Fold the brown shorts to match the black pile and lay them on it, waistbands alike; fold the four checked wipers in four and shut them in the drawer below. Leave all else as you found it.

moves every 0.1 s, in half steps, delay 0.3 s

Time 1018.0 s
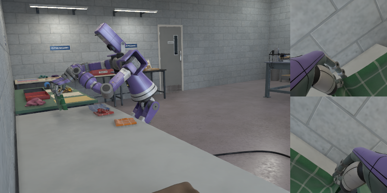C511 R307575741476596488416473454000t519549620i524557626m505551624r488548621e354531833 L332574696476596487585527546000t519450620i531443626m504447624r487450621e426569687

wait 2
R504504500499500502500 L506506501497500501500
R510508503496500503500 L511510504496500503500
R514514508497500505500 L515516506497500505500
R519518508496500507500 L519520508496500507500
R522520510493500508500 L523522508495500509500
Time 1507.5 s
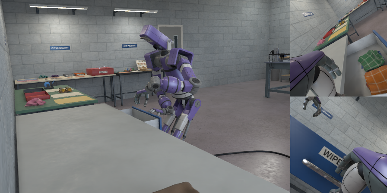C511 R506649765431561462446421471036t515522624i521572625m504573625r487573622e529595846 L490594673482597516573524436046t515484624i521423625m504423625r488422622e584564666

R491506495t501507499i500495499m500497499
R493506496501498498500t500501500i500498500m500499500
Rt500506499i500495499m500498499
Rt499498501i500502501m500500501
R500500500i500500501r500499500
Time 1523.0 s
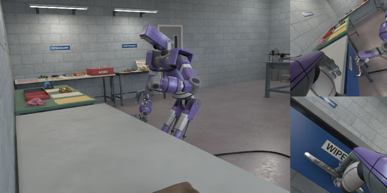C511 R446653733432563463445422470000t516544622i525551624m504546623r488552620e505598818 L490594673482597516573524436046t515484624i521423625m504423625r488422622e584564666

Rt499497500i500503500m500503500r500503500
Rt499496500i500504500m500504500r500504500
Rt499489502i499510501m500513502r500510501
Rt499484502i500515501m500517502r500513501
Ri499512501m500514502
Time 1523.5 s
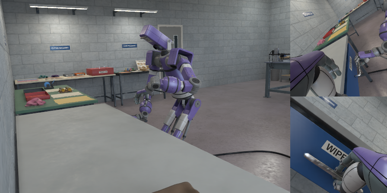C511 R447652733432563463445422470000t515539621i524556624m504550623r488556620e505598819 L490594673482597516573524436046t515484624i521423625m504423625r488422622e584564666

Rt500493501i498507500m500509501r500507500
Rt500497501r500504500
Rt501499501m500503500
hold
hold
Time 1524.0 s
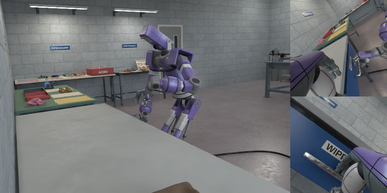C511 R447653733432563463445422470033t514522624i522571625m504570625r488571621e505598819 L490594673482597516573524436046t515484624i521423625m504423625r488422622e584564666

hold
R510494503
R520486509r500501500
R523482512
R523480512t500499500i500501500m500501500
R523478512
R522476514t500497500i500502500m500503500r500502500 Lt500502500i500498500m500498500r500498500
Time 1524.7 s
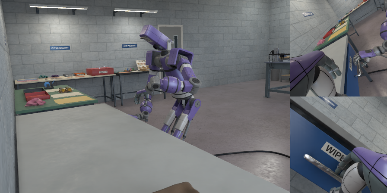C511 R449651734432563463445422469034t515522625i521571625m504571625r488572621e507598823 L490594673482597516573524436046t515484624i521423625m504423625r488422622e584564666

R520476518500498500500 L502500501500498500500
R518474517501494498500i500502500r500502500 L503500499501494503500t500503500i500497500m500497500r500497500
R516474520501494498500t500497500i500503500m500502500r500503500 L505502498501494503500
R513474523501494498500m500502500 L508502498501494503500t500502500i500498500m500498500r500498500
R511474526501492498500t500496500i500503500m500504500r500504500e489484544 L512504500504494502500t500502500i500498500m500498500
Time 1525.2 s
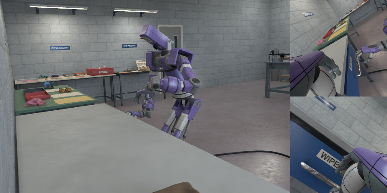C511 R455644738433564462445423469039t515520625i521573625m504574625r488574621e509597832 L490594673482597516574524437049t515485624i521421625m504421625r488420622e585564666

R510472528501492498500t500498500m500502500r500502500e486482547 L513504501504492502500t500502500i500498500m500498500r500498500
R509474530501492498500t500496500i500504500m500504500r500504500 L514504499501492503500t500502500i500498500m500498500r500498500
R506474531501494498500t500498500i500502500m500502500r500502500 L515504497501494503500t501502500i500498500m500498500r500498500
R503474531501494498500t500496500i499504500m500504500r500504500 L514504499501494503500t501503500i500497500m500498500r500498500
R502476530501494498500t500498500i499502500m500502500r500502500 L514506499501494503500m500498500r500498500
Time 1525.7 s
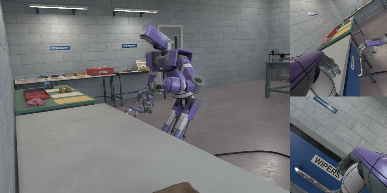C511 R459637745437566459445424464046t515516625i521577625m504578625r488578621e508593844 L493595673479596516577527443055t514488624i521418625m504418625r488417622e591563667

R501476528501494498500t500496500i500504500m500504500r500504500 L514506499502494501500t500503500i500497500m500497500r500497500
R503478529501494498500t500498500i500502500m500502500r500502500 L514504499502492501500
R503478529501494498500t500496500i500504500m500504500r500504500 L513504501503492504500t500503500i500498500m500497500r500497500
R500478530501496498500i500502500m500502500r500502500 L513506501503492504500
R499478531501496498500t500496500i500504500m500504500r500504500 L513506501501492503500t500503500i500497500m500497500r500497500
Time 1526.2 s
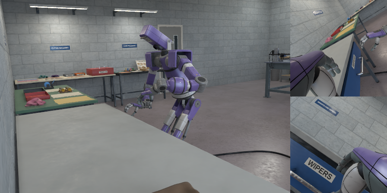C511 R460630753441567456446426460056t515511625i521583625m504583625r488583621e505587855 L496596673476596516580529448063t515492624i521414625m504414625r487414622e597562669

R499478531501496498500i500502500m500502500r500502500 L514506499501492503500i500498500
R499478531501496498500t500496500i500504500m500504500r500504500 L516506500501492503500t500503500i500497500m500497500r500497500
R499480531503494499500 L515508501501492503500t500502500m500499500r500499500
R496480532503494499500t501496500i500504500m500504500r500504500 L515508501503492504500t500503500i500497500m500497500r500497500
R495480534501496498500 L515508501503492504500t500502500m500498500r500498500
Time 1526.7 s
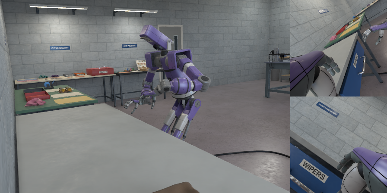C511 R460624762444569454446428457065t514507625i521587625m504587625r488588621e502579865 L500598672471595515583532455070t515496624i521411625m504410625r487410622e604562672

R495482534502496496500t500496500i500504500m500504500r500503500 L515508501501494503500t500503500i500497500m500497500r500497500
R493482533502496496500r500503500 L515508501501494503500
R492482532501496498500t500497500i500503500m500503500r500503500 L515508501501492503500t500503500i500498500m500497500r500497500
R493484530500496500500t500497500i500503500m500503500r500503500 L515508501502492501500r500498500
R495488525503496499500i500502500m500502500 L513506501502494501500t500502500i500498500r500498500
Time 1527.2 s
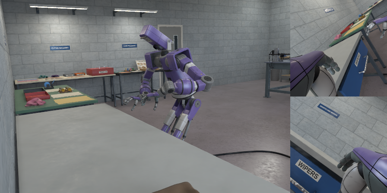C511 R459619771448571453447430452077t515501625i521593625m504593625r487593621e498568874 L504600673467593514585536461078t515499624i521407625m504407625r487406622e610563676

R495492518 L509504500
R497496510
hold
hold
E503499
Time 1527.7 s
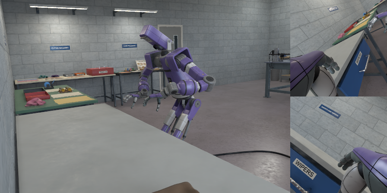C511 R458616777450572452448431450083t515498625i521596625m504596625r487596621e496560878 L507601673465593513586537466083t515503624i521404625m504404625r487404622e613564679

E519487
E548466
E581442
E607423
E620415
E612420
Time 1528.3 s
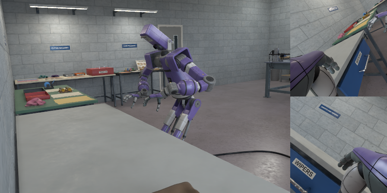C511 R458616777450572453448431450083t515497625i521596625m504596625r487596621e496560878 L507601673466593513586537466083t515503624i521404625m504404625r487403622e613564679

E588437
E553462
hold
hold
hold
